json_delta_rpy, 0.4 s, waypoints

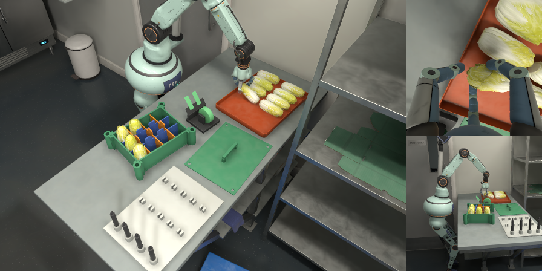R 449 120 68, -6 15 -99, 99 -9 -7, 48, tips 0 -28 145, 31 15 147, -30 14 146. Base. Camera 1125 -1050 1152, -42 53 -74, 78 63 1

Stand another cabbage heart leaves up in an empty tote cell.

{"arm": {"position": {"x": 41.0, "y": 2.7, "z": 36.0}, "rotation": {"roll": -10.0, "pitch": -14.9, "yaw": -0.8}, "grip": 0.23, "thumb": {"thumb_x": 0.0, "thumb_y": 0.3, "thumb_z": -0.5}, "index": {"index_x": -6.8, "index_y": -1.9, "index_z": -1.9}, "middle": {"middle_x": 6.9, "middle_y": -1.2, "middle_z": -1.3}}, "base": {"forward": 0.0, "left": -0.1, "turn_left": 0.0}}
